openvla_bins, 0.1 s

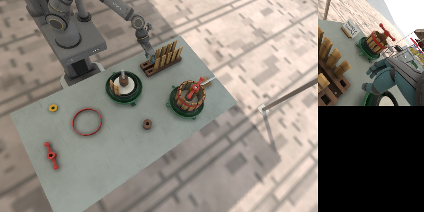R -54 -269 1024, -15 37 92, 64 74 -19, 23, tips 12 21 105, 20 57 105, 5 57 105. Base. Camera 1775, 13 -38 -92

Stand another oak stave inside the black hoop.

133 127 138 128 129 130 73 128 128 128 128 128 128 128 128 128 128 128 128
